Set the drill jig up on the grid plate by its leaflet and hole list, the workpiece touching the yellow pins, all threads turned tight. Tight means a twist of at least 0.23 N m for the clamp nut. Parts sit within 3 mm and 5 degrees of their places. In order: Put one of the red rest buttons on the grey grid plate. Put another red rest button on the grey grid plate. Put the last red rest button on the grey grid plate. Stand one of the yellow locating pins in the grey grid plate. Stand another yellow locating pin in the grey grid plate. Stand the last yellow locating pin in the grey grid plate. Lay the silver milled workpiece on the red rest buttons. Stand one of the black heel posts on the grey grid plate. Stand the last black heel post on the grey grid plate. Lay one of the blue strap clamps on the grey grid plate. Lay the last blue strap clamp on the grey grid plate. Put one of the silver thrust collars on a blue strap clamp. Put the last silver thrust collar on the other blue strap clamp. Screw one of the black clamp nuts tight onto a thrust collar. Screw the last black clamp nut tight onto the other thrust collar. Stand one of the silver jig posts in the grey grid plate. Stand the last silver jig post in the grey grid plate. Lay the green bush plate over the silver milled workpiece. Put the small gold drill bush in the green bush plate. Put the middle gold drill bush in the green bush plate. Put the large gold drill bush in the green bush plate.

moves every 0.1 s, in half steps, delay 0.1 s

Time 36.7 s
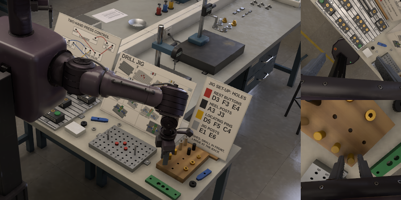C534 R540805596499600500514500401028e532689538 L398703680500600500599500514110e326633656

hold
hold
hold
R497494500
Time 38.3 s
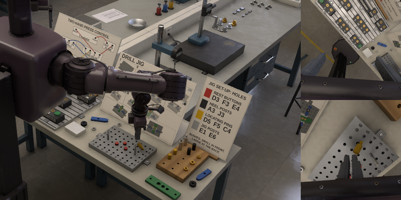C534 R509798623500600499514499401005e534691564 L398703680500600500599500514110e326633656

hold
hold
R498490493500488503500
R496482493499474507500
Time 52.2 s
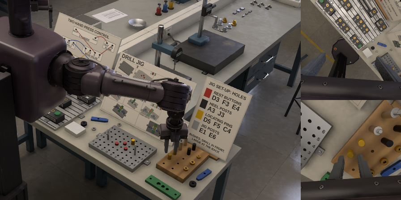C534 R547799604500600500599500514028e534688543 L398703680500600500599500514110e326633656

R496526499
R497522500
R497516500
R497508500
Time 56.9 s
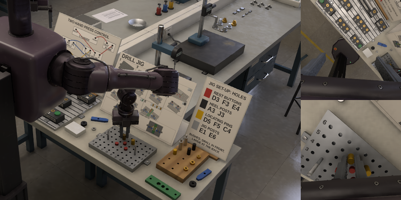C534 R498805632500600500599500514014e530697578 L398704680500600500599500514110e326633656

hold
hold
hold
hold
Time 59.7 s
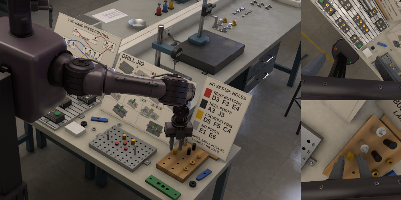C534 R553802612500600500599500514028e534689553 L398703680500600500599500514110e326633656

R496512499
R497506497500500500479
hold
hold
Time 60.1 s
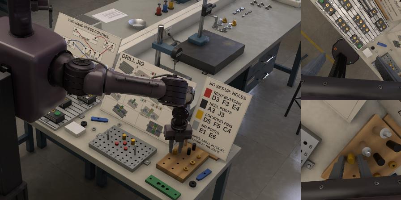C534 R553805612500600499599500514028e534691554 L398703680500600500599500514110e326633656

hold
hold
hold
R497486500
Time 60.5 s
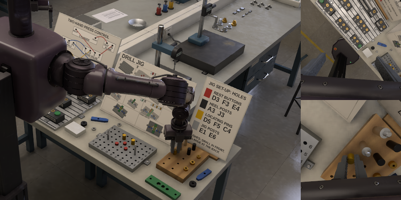C534 R553805612500600499599500514014e534691555 L398703680500600500599500514110e326633656

R497466500
R486452503500498500500
R462450508500494500500
R435460516500486500500
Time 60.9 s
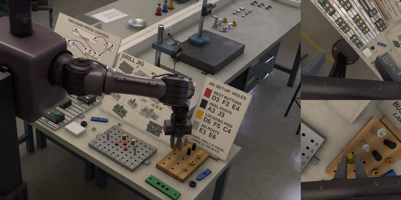C534 R549796613500600500599500516014e534687551 L398703680500600500599500514110e326633656

R409476524500472500500e502488518
R393486529500462500500
R389490533500458500500
R388490532500458500500
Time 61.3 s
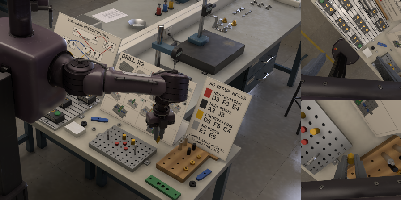C534 R530792618500600500593500538014e535686553 L398703680500600500599500514110e327633655

R389490530500458500500
R389490530500458500500
R389492530499458501500
R396504526499460501500
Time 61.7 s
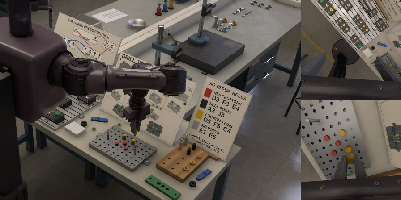C534 R506791626500600500576500565014e534686565 L398703680500600500599500514110e327633655

R410524523500468500500e478514576
R437538518501480501500
R471542508501490501500
R493532499
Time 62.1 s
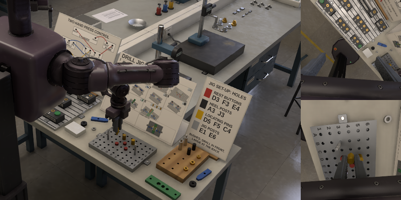C534 R489798631500600499560501580014e529691581 L398704680500600500599500514110e326633656

R501514496
hold
hold
hold
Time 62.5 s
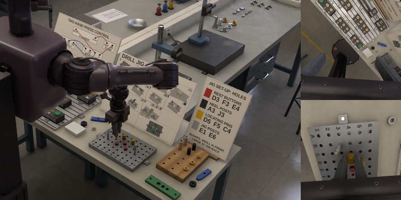C534 R489800630500600500560500580014e529692581 L398703680500600500599500514110e326633656

R499502499
R500508500
R501510499
R500508497
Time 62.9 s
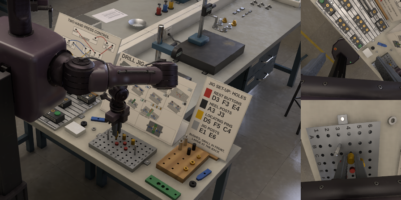C534 R489802631500600500560500580014e529693582 L398704680500600500599500514110e326633656

R500508497
R500510497
R500514497
R500516497
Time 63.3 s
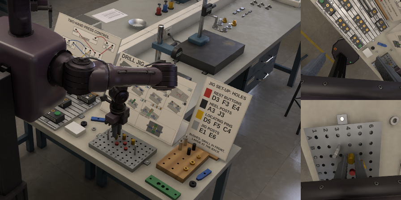C534 R489804631500600500560500580014e528694582 L398703680500600500599500514110e326633656

R500510497
hold
hold
R500500497500500500511
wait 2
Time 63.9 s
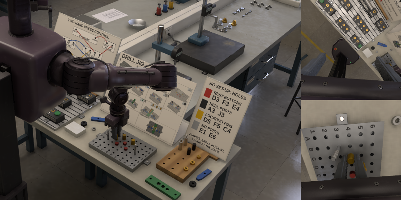C534 R489805631500600500560500580014e528695582 L398703680500600500599500514110e326633656

hold
hold
hold
R499490499
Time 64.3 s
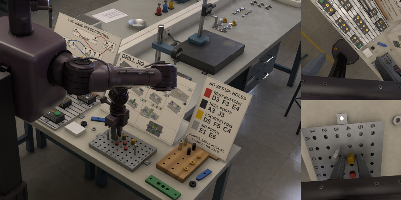C534 R489806630500600500560501580025e528695582 L398703680500600500599500514110e326633656

R499474499
R500454500
R499440499
R483436503500500500540
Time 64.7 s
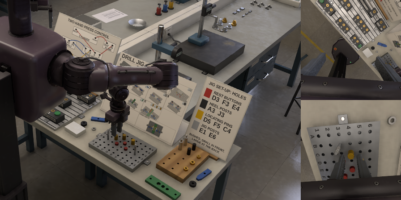C534 R489798631500600500560500580025e529692581 L398703680500600500599500514110e326633656

R456442511500502500540
R431462521500502500540
R416492525499500499540
R406512527499500499540e454516581
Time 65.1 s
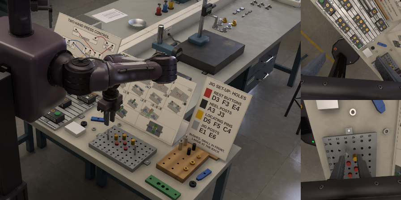C534 R476789635500600499560500580025e525689590 L398703680500600500599500514110e326633656

R406518527500502500540e446520578
R409518527500502500540
R410516525501502501540
R413520522501500501538
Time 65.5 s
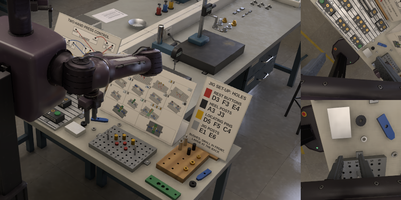C534 R455793642500600499562501579047e512694606 L398704680500600500599500514110e326633656

R420528521
R438534516
R468538508
R490530502
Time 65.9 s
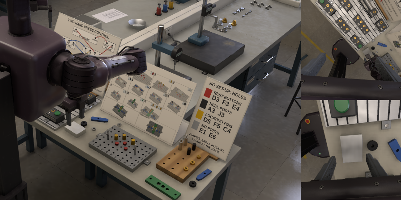C534 R442799645500600499561501579070e502699614 L397704680500600500599500514110e326633656

hold
R503500497
hold
R500498497501502499500
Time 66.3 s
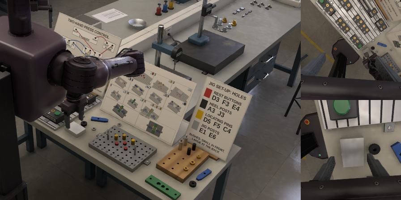C534 R441802646500600499561501579070e500702614 L398703680500600500599500514110e326633656

hold
R500500497500500500500
R501500499
hold
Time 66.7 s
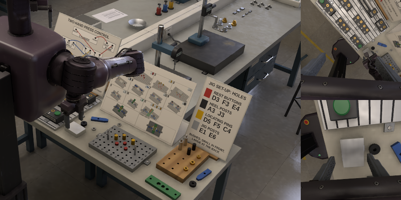C534 R441802646500600500562500579070e500702614 L397704680500600500599500514110e326633656

hold
hold
R500498497
R501498496
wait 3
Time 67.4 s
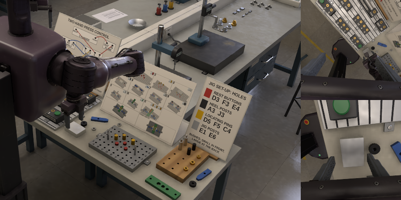C534 R441802645500600500562500579070e500702614 L398704680500600500599500514110e326633656

R501510499500502500500
R501524499
R500540497
R500548497
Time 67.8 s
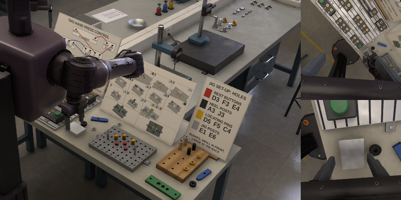C534 R442806646500600499562500578070e500703614 L398704680500600500599500514110e326633656

R500534497
R501516496
hold
R500500497
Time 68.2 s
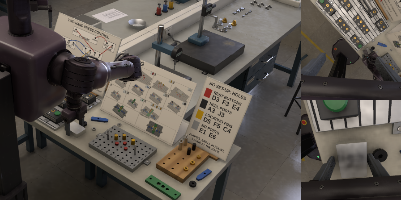C534 R442813646500600499562500578070e498707614 L398704680500600500599500514110e326633656

R500498497501502501477
hold
R501498499500500500500
hold
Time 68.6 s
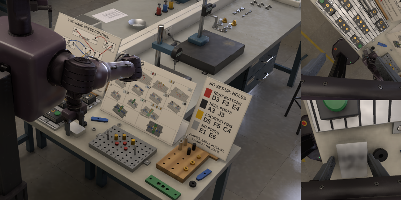C534 R442813646500600500563500578070e498707614 L398704680500600500599500514110e326633656

hold
hold
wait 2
R500490497
R501476496
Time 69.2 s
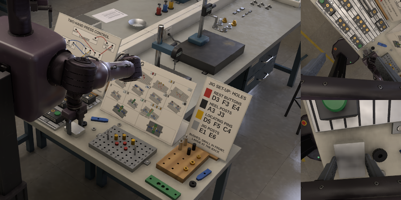C534 R442812646500600499563500578057e498707614 L398704680500600500599500514110e326633656

R507450496
R517426491
R538422480
R560432468
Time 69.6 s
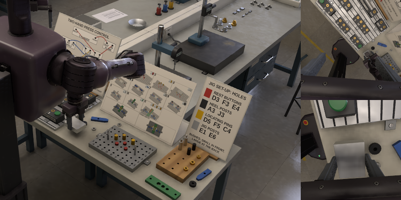C534 R443803645500600500563500578057e502702613 L398704680500600500599500514110e326633656

R577450462500498500500
R586468458
R591476456
R591478456500498500500
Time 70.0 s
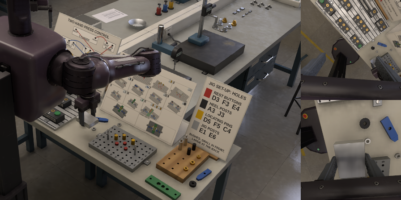C534 R459791637500600500562500578057e517693602 L398704680500600500599500514110e326633656

R591480456
R592480455499498499500e547468415
R592484455499498499500
R586496458500498500500
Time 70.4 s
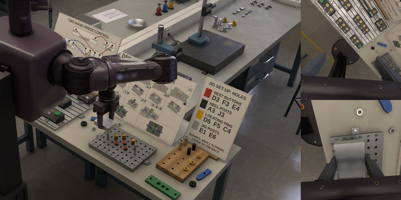C534 R480787628500600500561500579057e529687583 L398704680500600500599500514110e326633656

R572526464
R554552474
R529556484
R510542495
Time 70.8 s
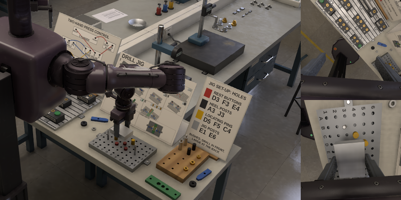C534 R497794620500600500560501580057e533689567 L398703680500600500599500514110e326633656

R500520497
hold
hold
hold
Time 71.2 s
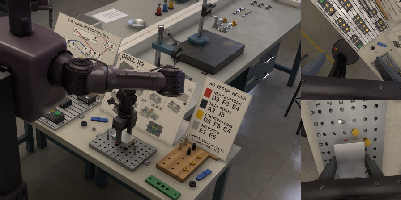C534 R497799620500600500560500580057e533690567 L398704680500600500599500514110e326633656

R499506499
R497514500500498500500
R497516500
R497516500
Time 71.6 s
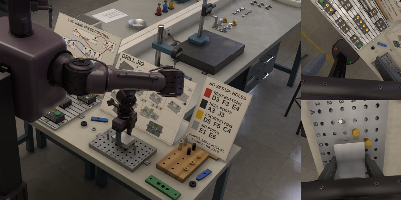C534 R497801620500600500559500580057e533692569 L398703680500600500599500514110e326633656

R499514499
R499510499
R497504500
R497500503
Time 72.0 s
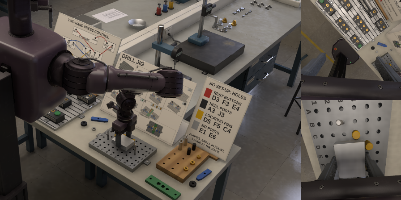C534 R497804620500600500559500580057e532693570 L398703680500600500599500514110e326633656

R499498504
R499498504
hold
hold
